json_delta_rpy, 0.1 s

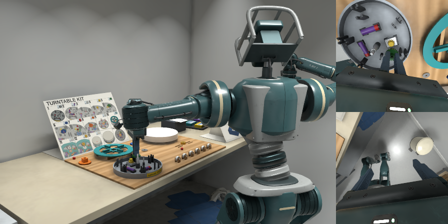R 307 -293 263, -1 0 -100, 0 -100 0, 110. L 255 480 69, 0 -1 -100, 99 10 0, 13. Base. Camera -1096 687 531, 95 -25 -20, -25 -97 1

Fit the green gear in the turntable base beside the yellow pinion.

{"left": {"position": {"x": -0.1, "y": -0.1, "z": -0.6}, "grip": 0.00}}
